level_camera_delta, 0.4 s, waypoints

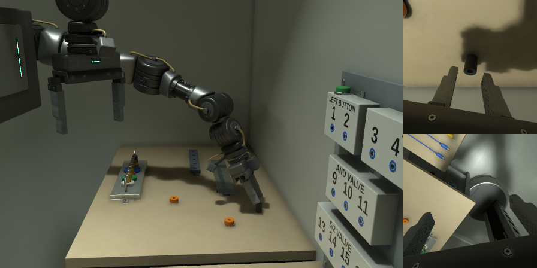R -198 161 670, 0 100 0, -64 0 -77, 110. L 161 469 1014, 44 89 -16, 34 0 94, 35. Base. Camera 517, 0 27 96, 100 0 0

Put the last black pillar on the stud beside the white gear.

R500500500 L502525498500500500500 B500500500
